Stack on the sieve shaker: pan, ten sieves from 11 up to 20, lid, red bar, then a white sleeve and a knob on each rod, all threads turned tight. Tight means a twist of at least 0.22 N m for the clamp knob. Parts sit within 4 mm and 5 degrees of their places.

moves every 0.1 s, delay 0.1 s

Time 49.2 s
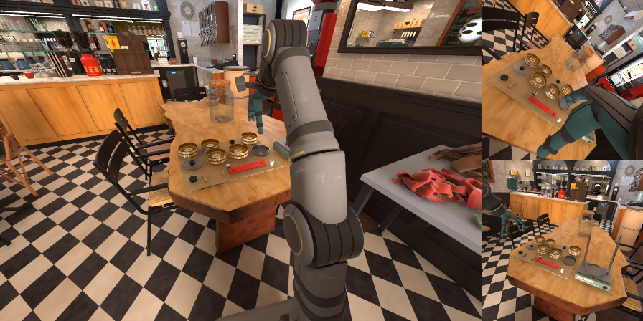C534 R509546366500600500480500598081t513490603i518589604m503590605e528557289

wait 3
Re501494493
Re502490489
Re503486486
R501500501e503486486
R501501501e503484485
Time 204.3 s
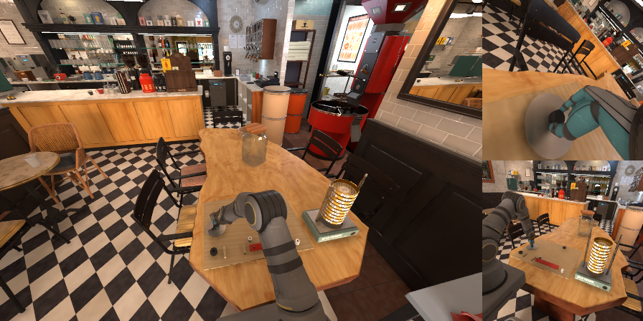C534 R467690381500600500443500582011t513523604i513556605m505537559e514584320

R516461497500502500500i502485495
R530455494500504500500m500500497
R547457492500507500500
R557462490500509500500
R563467489500511500500m500500498
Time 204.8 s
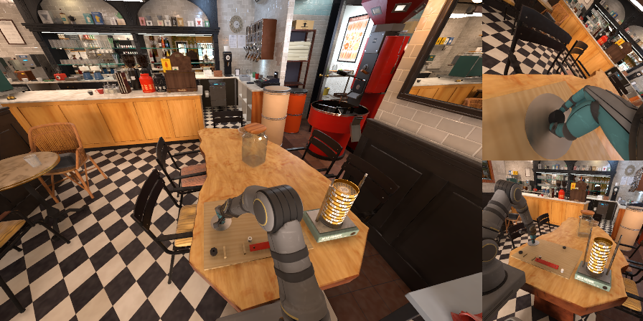C534 R477674380500600500447500585011t513523604i513556605m505537556e519573313

R565468489500512500500
R565469489499513500500
R565469489499514500500m500501498
R565470488499514500500
R565470488500514500500
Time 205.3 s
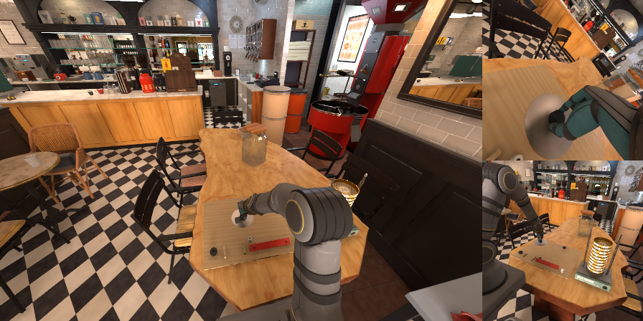C534 R504661375499600500464499593011t513523604i513556605m505537553e532561299

R565470488500514499500
R565470488499513499500
R565469488499512499500
R565469488499511500500
R565469488500509500500
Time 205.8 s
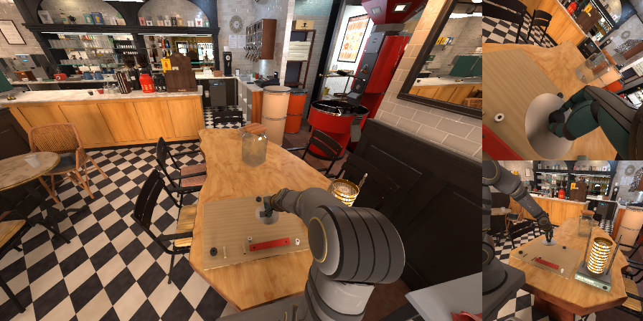C534 R534647369500600500484500599011t513523604i513556605m505538553e535554281

R565470489500508500500
R565470489500506500500
R565469489499505500500
R564469488
R564469489
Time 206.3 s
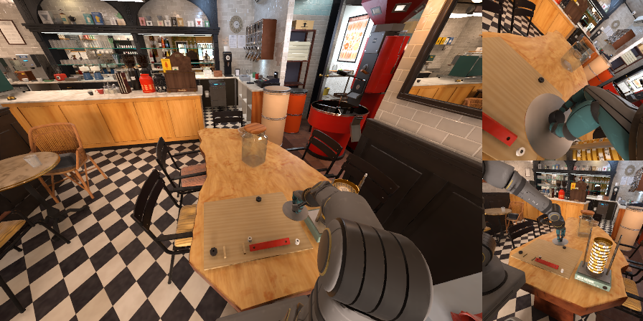C534 R561634364499600500493500600011t513523604i513556605m505538553e536553275

R564470489500501500500
R564470489
R564472489
R565473490
R566478498
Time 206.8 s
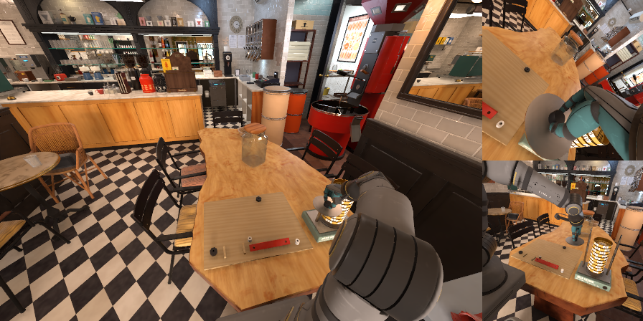C534 R588621360499600500493500600011t513523604i513556605m505538553e542554278

R566483508
R560490526e539522538
R551495541500501499500
R535498555
R522500561
